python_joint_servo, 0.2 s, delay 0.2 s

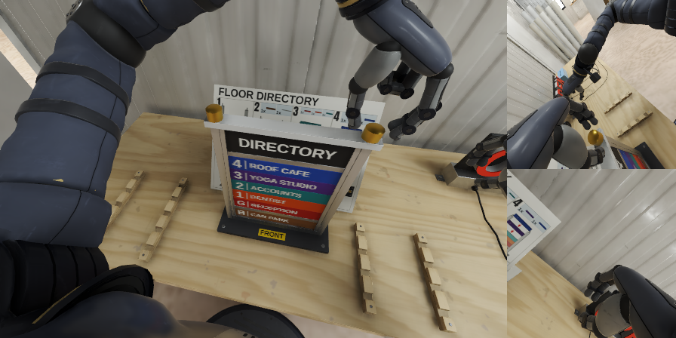R joints 103 76 -96 132 44 -57 57, 526 -266 234, 41 -3 -91, 90 20 39, 24, tips 15 27 124, 24 66 125, 7 67 125, -10 40 67, -21 39 59. L joints 107 27 -68 105 111 -76 5, 395 -31 369, 0 -1 -100, -16 99 0, 36, tips 15 -22 124, 24 -72 125, 6 -73 125, -10 -40 66, -22 -39 59. Torso joints 576. Base. Head 23 50. Camera 122 30 543, 59 25 -76, 39 -92 0
right.servo_j([1.801, 1.332, -1.684, 2.308, 0.776, -0.999, 1.001])
right.gripper.move(0.024)
right.move_thumb(0.015, 0.027, 0.124)
right.move_index(0.024, 0.066, 0.125)
right.move_middle(0.007, 0.067, 0.125)
right.move_ring(-0.010, 0.040, 0.067)
right.move_little(-0.021, 0.039, 0.059)
left.servo_j([1.875, 0.463, -1.192, 1.830, 1.941, -1.326, 0.090])
left.gripper.move(0.036)
left.move_thumb(0.015, -0.022, 0.124)
left.move_index(0.024, -0.072, 0.125)
left.move_middle(0.006, -0.073, 0.125)
left.move_ring(-0.010, -0.040, 0.066)
left.move_little(-0.022, -0.039, 0.059)
torso.move(0.576)
base.move(0.000, 0.000, 0.000)
head.move(0.402, 0.868)

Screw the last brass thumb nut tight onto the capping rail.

right.servo_j([1.804, 1.331, -1.682, 2.309, 0.781, -1.002, 0.999])
right.move_ring(-0.010, 0.039, 0.066)
left.servo_j([1.921, 0.665, -1.155, 1.961, 1.918, -1.316, 0.150])
left.move_little(-0.021, -0.039, 0.058)
torso.move(0.575)
